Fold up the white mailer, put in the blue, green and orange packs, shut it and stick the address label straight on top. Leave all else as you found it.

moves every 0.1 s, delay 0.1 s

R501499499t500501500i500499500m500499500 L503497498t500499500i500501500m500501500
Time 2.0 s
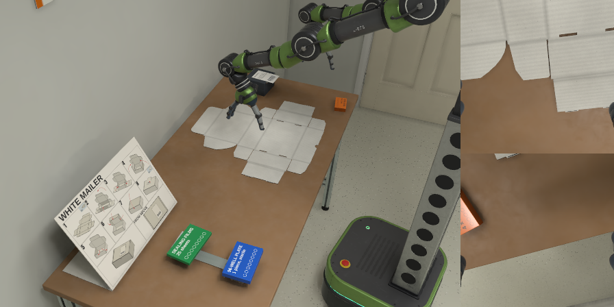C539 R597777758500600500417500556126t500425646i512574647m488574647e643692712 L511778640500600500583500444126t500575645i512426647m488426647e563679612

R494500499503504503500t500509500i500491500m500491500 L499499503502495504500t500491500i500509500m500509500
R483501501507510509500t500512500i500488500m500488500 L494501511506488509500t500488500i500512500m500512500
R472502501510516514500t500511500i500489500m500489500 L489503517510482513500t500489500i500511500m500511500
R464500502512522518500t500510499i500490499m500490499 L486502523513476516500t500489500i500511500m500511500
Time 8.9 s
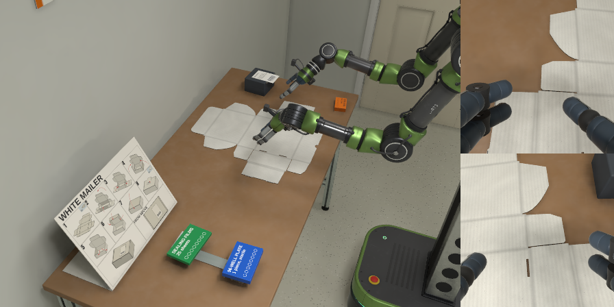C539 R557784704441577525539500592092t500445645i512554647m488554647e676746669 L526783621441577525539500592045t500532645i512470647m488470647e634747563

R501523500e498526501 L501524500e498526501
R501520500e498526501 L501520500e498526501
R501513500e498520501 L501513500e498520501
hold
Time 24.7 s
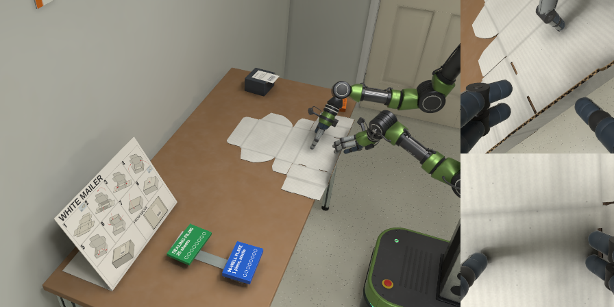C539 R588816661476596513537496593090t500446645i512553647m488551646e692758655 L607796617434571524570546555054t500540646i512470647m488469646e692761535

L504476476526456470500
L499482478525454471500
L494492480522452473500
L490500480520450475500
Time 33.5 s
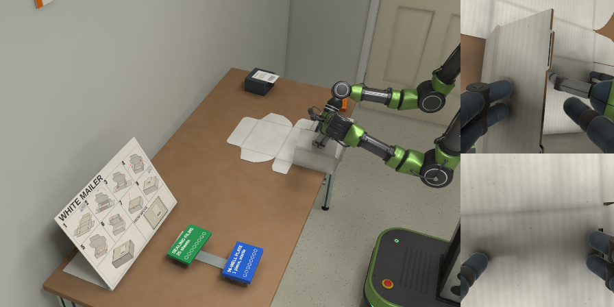C539 R588816661476596513537496593089t500446645i512553647m488552646e692758655 L584786628479586546536463586048t500533645i512469647m488465647e667762553

L479471477498501500500
L467468467496500499500m500506500
L455474465494497495500m500504500
L444484469494492490500
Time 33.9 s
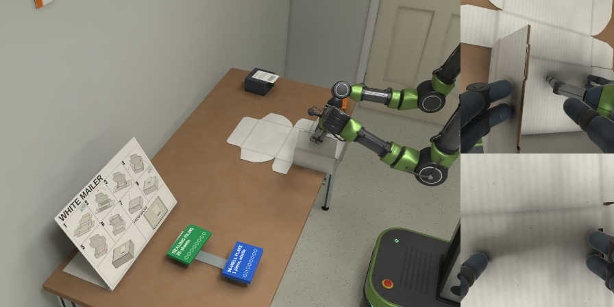C539 R588816661476596513537496593089t500446645i512553647m488552646e692758655 L577777621479587544536465586045t500533645i512469647m488471646e658760555

L436497478496487484500m500501500
L432507487498482479500m500498500
L434520492499480479500
L440532494499482481500m500497500
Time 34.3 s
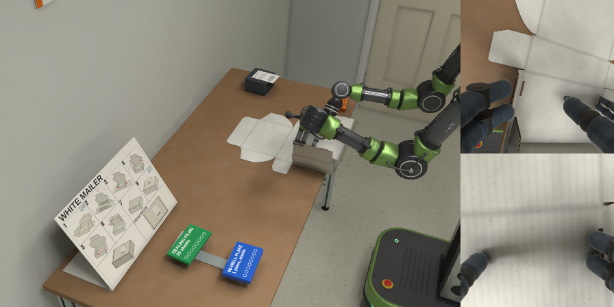C539 R588816661476596513537496593089t500446645i512553647m488552646e692758655 L556776614490592538516463592045t500533645i512469647m488471646e637753557

L455547495500487487500
L470558496
L485563498
L494561500
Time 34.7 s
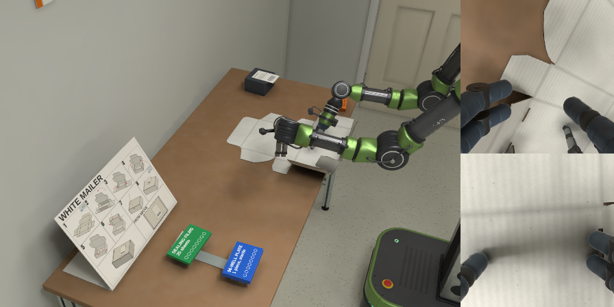C539 R588816661476596513537496593089t500446645i512553647m488552646e692758655 L541792612500593538497462593046t500533645i512469647m488469646e626746558

L499553501499499501500
L501543501
L501527501
hold
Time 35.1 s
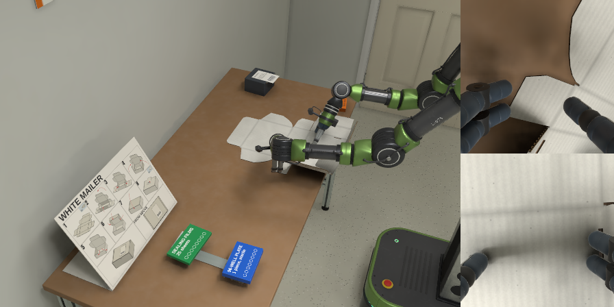C539 R588816661476596513537496593089t500446645i512553647m488552646e692758655 L540809612499593537497463593046t500533645i512469647m488469646e624745558

hold
hold
L502501500
hold
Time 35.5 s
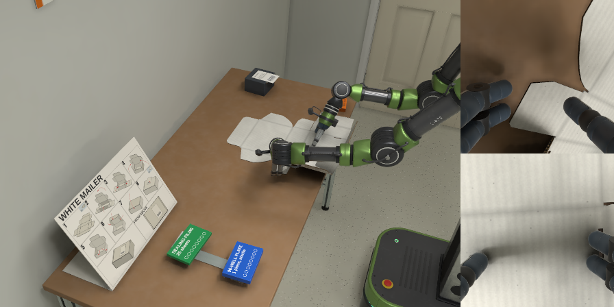C539 R588816661476596513537496593089t500446645i512553647m488552646e692758655 L540811612498593537497463593046t500533645i512469647m488469646e624745558

L501503502
L502509504
L504511508
L506508513
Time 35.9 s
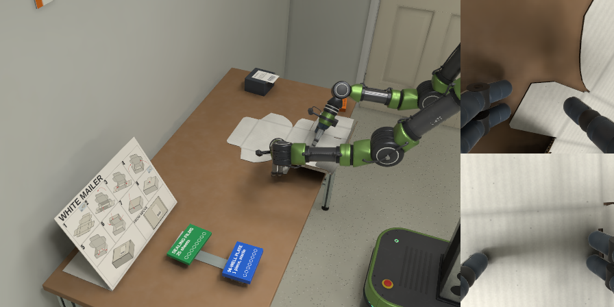C539 R588816661476596513537496593089t500446645i512553647m488552646e692758655 L541813613499593537497463593046t500533645i512469647m488469646e624744559

L506503514
L505501510
L503498505
L502494503
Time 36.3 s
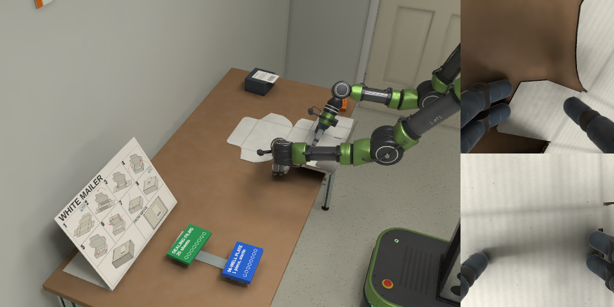C539 R588816661476596513537496593089t500446645i512553647m488552646e692758655 L542814616498593537497463593047t500533645i512469647m488468646e625745560

L503487503501500500500m500502500
L503479505502500500500m500503500
L504474507505500500500m500505500
L505472508509500500500m500506500
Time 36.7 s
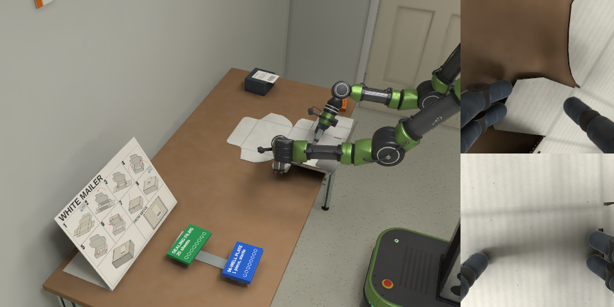C539 R588816661476596513537496593089t500446645i512553647m488552646e692758655 L543810617498593538497462592048t500533645i512469647m488464647e627746560

L507474510513500500500m500508499
L508476512515500500500m500510499
L505483506513500500500m500511499
L499493493509500499500m500513498
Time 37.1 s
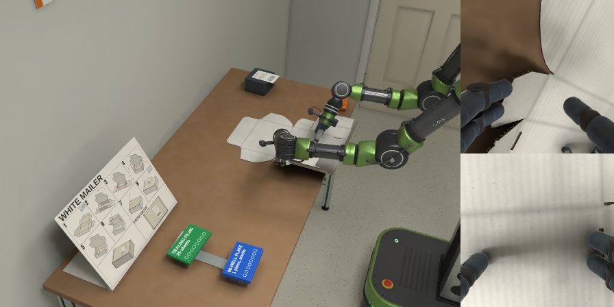C539 R588816661476596513537496593089t500447645i512553647m488553646e692758655 L544800620498587550498450587049t500533645i512469647m488463647e630748558

L493506482m500513498
L490519478501499500500m500508499
L491528480m500498501
L494531486499500500500m500494501
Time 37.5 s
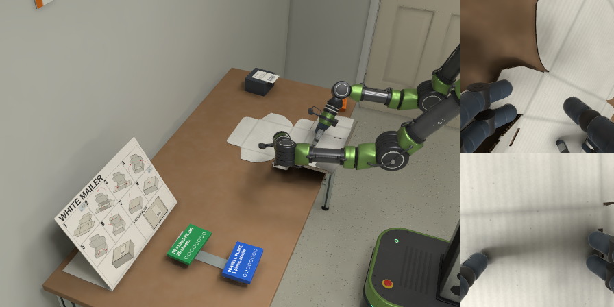C539 R588816661476596513537496593090t500446645i512553647m488552646e692758655 L542803615498584554497446584043t500533645i512469647m488476646e627747556

L496525492499500500500m500494501
L499515496
hold
hold
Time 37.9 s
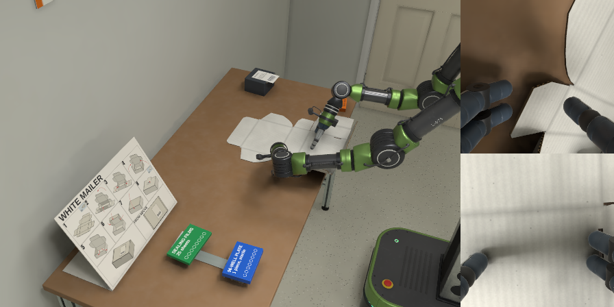C539 R588816661476596513537496593090t500446645i512553647m488552646e692758655 L541811612498585553497447584046t500533645i512469647m488470647e623744556

hold
L501500500
L501500502
L505503509
L509503519499501501500
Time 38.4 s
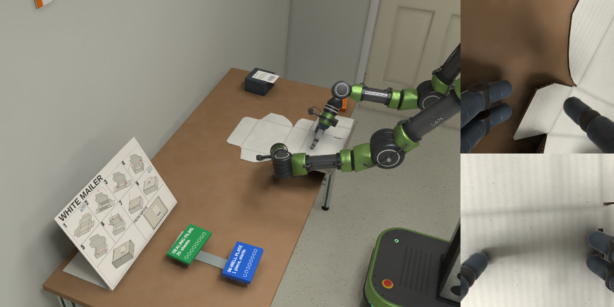C539 R588816661476596513537496593089t500446645i512553647m488552646e692758655 L541811613498585553497447585046t500533645i512469647m488470647e623744556

L513496526495505504500
L516486531490509507500
L518478532485514511500
L520478533481518514500
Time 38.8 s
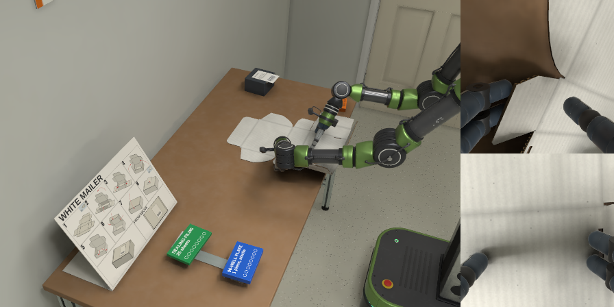C539 R588816661476596513537496593089t500446645i512553647m488552646e692758655 L546809622497589545508455589046t500533645i512469647m488468647e628747560

L521482535479520516500
L522488537477519516500
L523496539477515514500
L521503539479511512500
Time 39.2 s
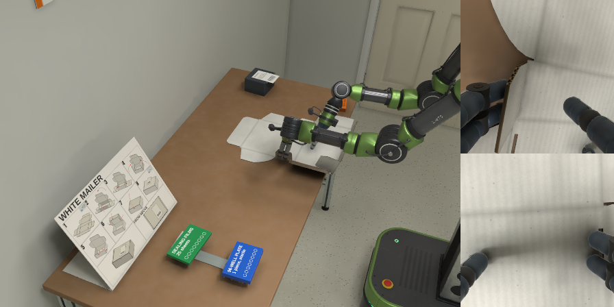C539 R588816661476596513537496593089t500446645i512553647m488552646e692758655 L553804633487597523533483593047t500533645i512469647m488468647e632748569

L519512537482506509500i500500499m500502499
L517519534487503506500m500503499
L514523529492501504500
L511525523
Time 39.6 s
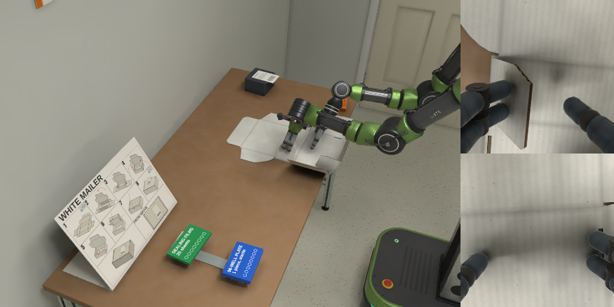C539 R588816661476596513537496593089t500446645i512553647m488552646e692758655 L558809645480598506539502592047t500533645i512469646m488468646e634746577

L507519514498500501500
hold
Lm500502500
hold
